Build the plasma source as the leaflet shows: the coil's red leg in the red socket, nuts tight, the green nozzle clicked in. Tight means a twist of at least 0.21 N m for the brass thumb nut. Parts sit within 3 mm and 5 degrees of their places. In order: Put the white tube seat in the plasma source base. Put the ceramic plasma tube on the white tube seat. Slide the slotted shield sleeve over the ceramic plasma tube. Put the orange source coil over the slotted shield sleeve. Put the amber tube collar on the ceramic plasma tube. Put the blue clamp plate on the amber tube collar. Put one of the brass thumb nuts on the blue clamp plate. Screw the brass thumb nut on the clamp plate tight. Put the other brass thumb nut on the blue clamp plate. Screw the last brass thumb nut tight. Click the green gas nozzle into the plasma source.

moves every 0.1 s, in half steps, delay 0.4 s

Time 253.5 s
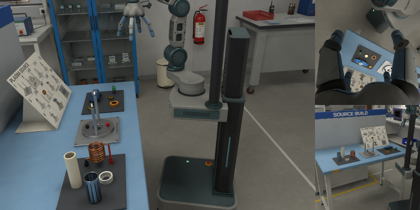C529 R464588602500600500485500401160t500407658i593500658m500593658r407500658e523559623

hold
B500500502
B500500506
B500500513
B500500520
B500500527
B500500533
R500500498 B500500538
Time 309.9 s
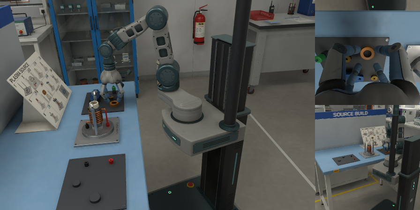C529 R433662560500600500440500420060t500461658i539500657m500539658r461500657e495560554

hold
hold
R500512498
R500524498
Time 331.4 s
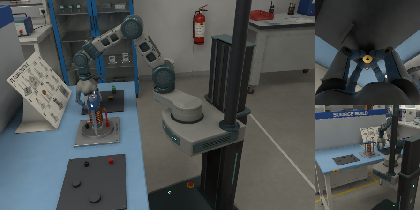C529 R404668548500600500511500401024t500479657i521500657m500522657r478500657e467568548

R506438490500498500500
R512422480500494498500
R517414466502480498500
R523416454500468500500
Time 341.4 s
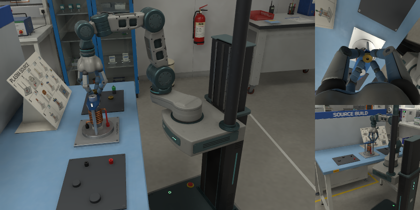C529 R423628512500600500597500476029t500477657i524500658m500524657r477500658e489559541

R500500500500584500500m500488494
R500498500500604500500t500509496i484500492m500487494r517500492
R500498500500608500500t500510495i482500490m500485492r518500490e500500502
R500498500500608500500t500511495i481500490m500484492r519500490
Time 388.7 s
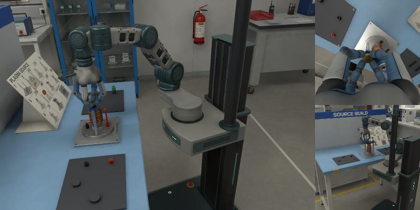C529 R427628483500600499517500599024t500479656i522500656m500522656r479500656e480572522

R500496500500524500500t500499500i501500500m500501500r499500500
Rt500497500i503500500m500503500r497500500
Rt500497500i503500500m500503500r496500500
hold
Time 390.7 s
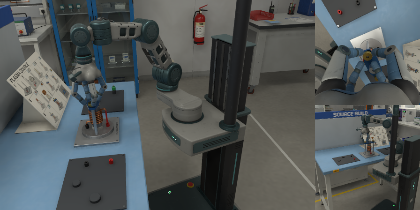C529 R427625483500600501440499580037t500472658i528500657m500528657r472500657e482568527

R498498498500392500500
R500502502500394500500
R498504500500394500500
R500502500500392500500
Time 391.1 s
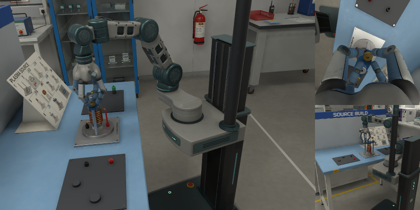C529 R427625483500600500401500514037t500472658i528500657m500528657r472500657e481568530

R502500500500392498500
R500502500500394498500
R500502498500394498500
R502500500500392500500
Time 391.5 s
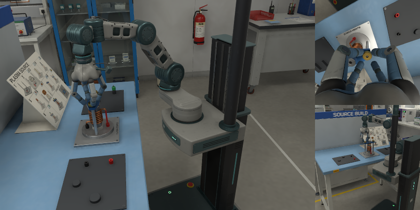C529 R427625483499600500420500440037t500472658i528500657m500528657r472500657e479570531

R500500500500392500500
R500502500500394498500
R500504500500394498500
R500510500502392500500
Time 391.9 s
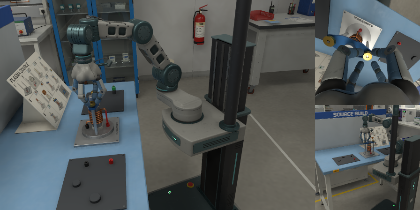C529 R427625483500600500486500401037t500472658i528500657m500528657r472500657e475569531

R500512502502392500500e484512492
R500514500500394500500e492512498
R500510500500416500500t500505500i495500500m500495500r504500501e494510498
R500506500500458500500e496506498
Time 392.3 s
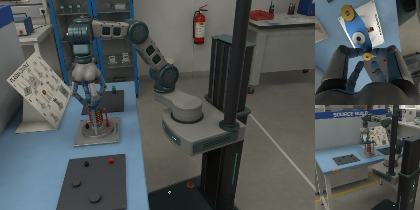C529 R427625483500600500561500420037t500472658i528500657m500528657r472500657e471569530

Rt500506500i495500500m500495500r504500500
Rt500501499i498500499m500499499
R500500502t500504498i493500497m500494497r507500497
Rt500506497i490500496m500491496r510500496
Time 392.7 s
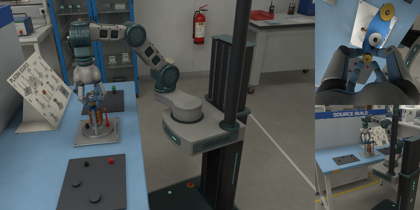C529 R427628483500600500597500475033t500474658i526500658m500526657r474500657e468572529

R500500500500500500500i491500497
R500500500500506500500t500508497i488500495m500488495r512500495
R500500500500544500500i487500494m500487494r512500494
R500500500500584500500
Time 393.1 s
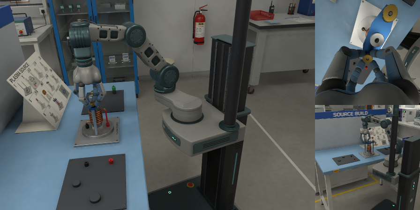C529 R427628483500600500597500476026t500478657i522500657m500523656r478500657e468572529

R500500500500604500500t500508496m500487494r513500494
R500498500500608500500t500509496i485500493m500486493r514500493
R500498500500608500500i484500492m500484493r515500493
R500498500500608502500t500510496
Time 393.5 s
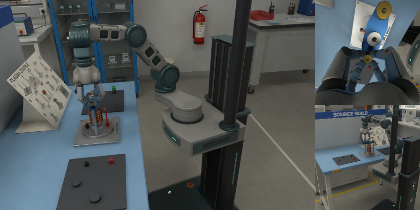C529 R427628483500600500590500456024t500479657i522500657m500522656r479500656e469572529

R502498500500608502500
R502500500500608502500
R500500500500606500500
R500498500500606500500t500508496i486500493m500486493r514500493
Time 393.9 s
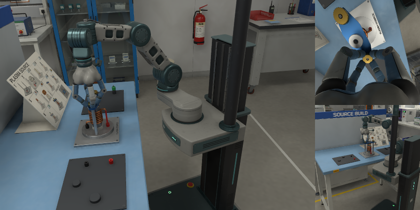C529 R427628483500600500533500406024t500479656i521500657m500521656r479500656e473572531

R500500500500608500500
R502500500500608502500
R502498498500608500500e520498494
R500498498500608500500
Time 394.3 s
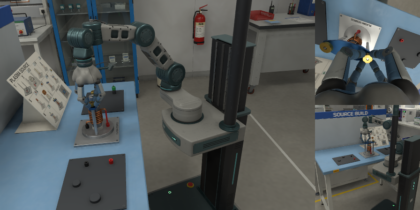C529 R427628483500600500456500410024t500479657i521500657m500521656r479500656e477572531

R500500500500606500500t500509496i485500493m500485493r515500493
R500498500500606502500
R500500500500608502500
R500500498500608500500
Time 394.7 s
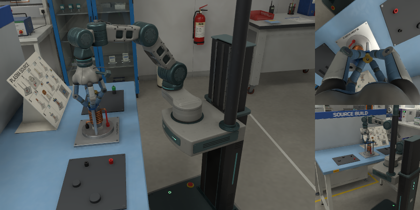C529 R427628483500600500405500468024t500479656i521500657m500522656r479500656e481572530

R500500500500606500500
R500500500500606502500
R500500500500608502500
R500500500500608500500
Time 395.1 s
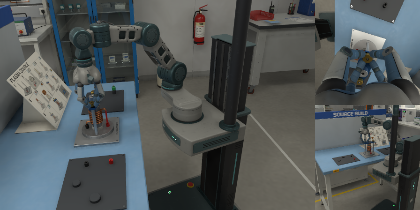C529 R427628483500600500411500545024t500479656i521500657m500521656r479500657e482572528

R500500498502608500500
R500500498502606500500
R500500500502606500500
R500500500500608500500
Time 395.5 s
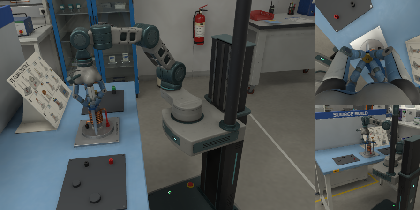C529 R427628483500600499468500595024t500479656i521500657m500521656r479500656e482573525

R500500500500608500500
R500498500502600500500t500506498i489500495m500488495r511500495e492496490
R500498500502564500500t500502499i496500498m500496498r504500498
R500496500t500499500i501500500m500501500r499500500
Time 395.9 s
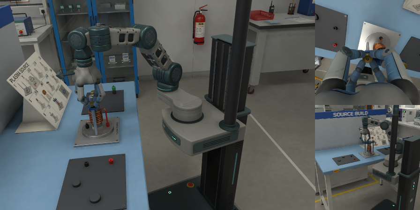C529 R427628483500600500545500589024t500479656i521500657m500522656r479500657e480572521

Rt500497500i503500500m500503500r497500500
Rt500496500i504500500m500504500r496500500
hold
hold
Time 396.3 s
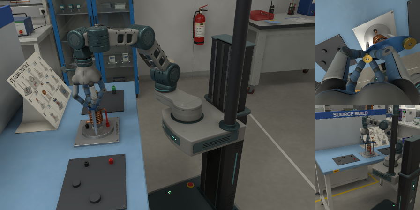C529 R427628483500600500587500550025t500478657i522500657m500522657r478500657e478572518

Rt500498500i502500500m500502500r498500500
R500498500500476500500
R500492500500436500500i502500500r498500500
R500488500500404500500t500499501m500501501
R500486502500394500500
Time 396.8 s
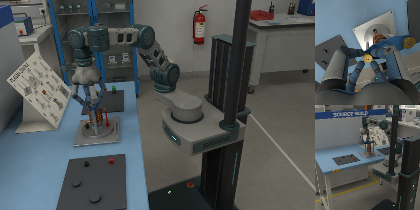C529 R427628483500600500586500550033t500474657i526500657m500526657r474500657e478572518

R500488500500392500500
R500492500500392500500r500500501
R500496500498392500500
R500498500498392500500
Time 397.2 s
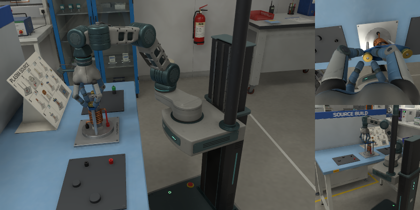C529 R427627483500600500560500580037t500472657i528500657m500528657r472500657e479570521

R500498500500394500500
R500498500500394500500
R500500500500392498500
R500496500498392498500
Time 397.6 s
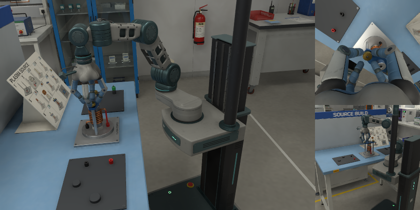C529 R427625483500600501485499599038t500472658i528500657m500528658r472500658e481569525

R498496500498394498500
R498498500500394500500e492510512
R498498500500394500500
R498498500500392500500
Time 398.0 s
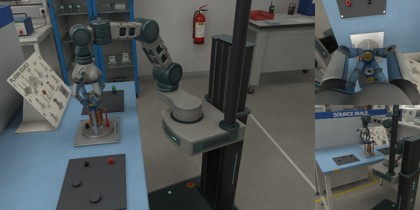C529 R427626483500600501419499559038t500472658i528500657m500528658r472500658e482568528

R500502500500392500500
R502504500500392500500
R502502500500394498500
R502502500500394498500
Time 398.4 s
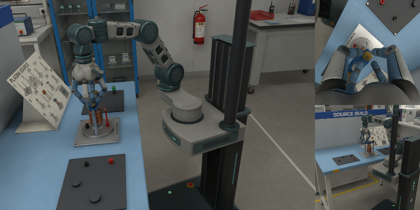C529 R427625483500600500401500485038t500472658i528500657m500528658r472500658e481570530

R500502498500392500500
R500502500500392500500
R500500502500394498500
R500500500500394498500
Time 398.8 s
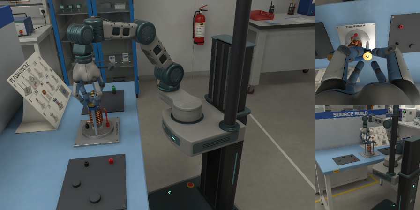C529 R427625483500600500441500419038t500472658i528500657m500528658r472500658e478570531

R500504500500394500500
R500510500500392500500
R500514500502392500500
R498514500502394500500e486512494
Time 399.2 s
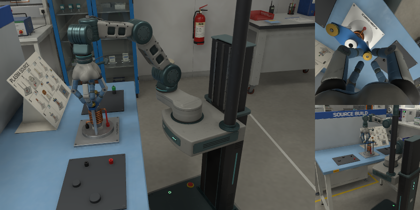C529 R427625483500600500516500401038t500472658i528500657m500528658r472500658e474569531

R500512500500418500500t500506500i496500501m500494500r506500500e492512498
R502506502500458498500e498506500
R500504500t500506499i495500500m500494499r506500499
R500502500500500500500t500502499i498500499m500498499r502500499
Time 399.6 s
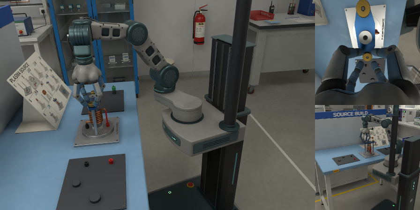C529 R427627483500600500581500442038t500472658i528500657m500528658r472500658e469571529

R500500500t500504498i494500497m500493497r507500497
Rt500507497i490500496m500489496r511500496
Rt500509496i488500495m500488494r513500494
R500498500500508500500t500507498i491500497m500490496r510500496
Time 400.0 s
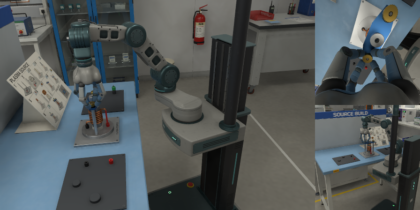C529 R427628483500600500597500476027t500477658i525500658m500523658r477500658e469572529

R500500500500544500500i492500497r509500496
R500500500500584500500t500506498m500491496
R500500500500604500500
R500500500500608500500
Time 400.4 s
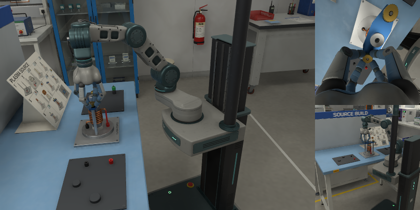C529 R427629483500600500597500476024t500479657i522500656m500522657r479500657e469572529

R500500500500608500500t500506497
R500500500500608502500
R502500500500608502500
R502498500500608500500
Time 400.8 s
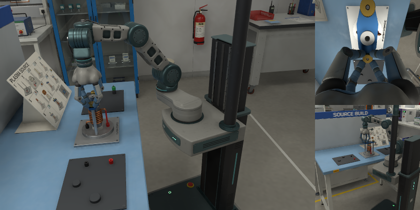C529 R427629483500600500574500432024t500479657i522500657m500522657r479500657e471572530

R500500500500606500500
R500500500500606500500
R502498500500608502500
R500500498500608500500i491500496m500490496r510500496
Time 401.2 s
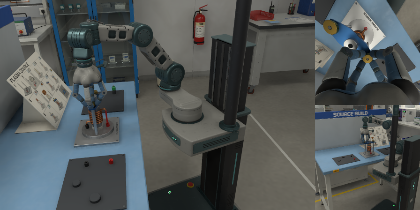C529 R427629483500600500503500400024t500479657i522500657m500522657r478500657e476573531

R502498498500608500500
R500498500500606500500e516496490
R500498500500606502500
R500500500500608502500
